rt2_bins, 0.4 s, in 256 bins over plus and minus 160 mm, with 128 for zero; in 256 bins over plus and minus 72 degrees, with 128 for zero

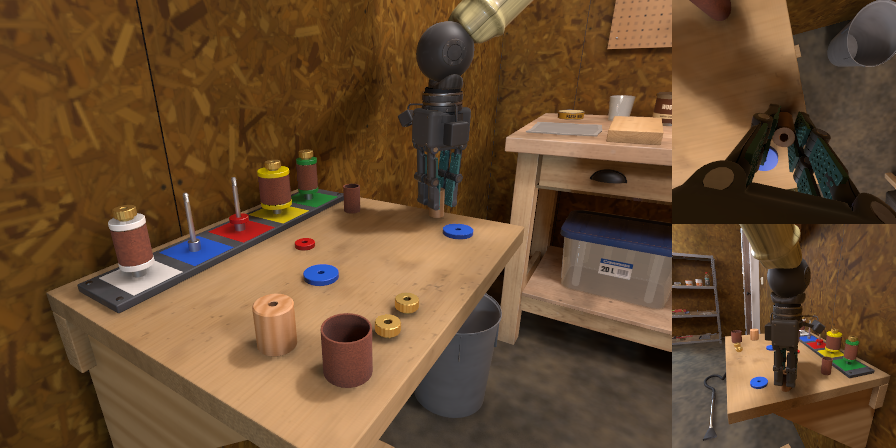R 602 -529 924, 1 0 -100, -82 -57 0, 22. Base. Camera 631 208 1165, 19 -91 -37, -98 -19 -4

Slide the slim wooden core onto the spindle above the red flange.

0 164 139 163 128 128 128 226 128 128 128
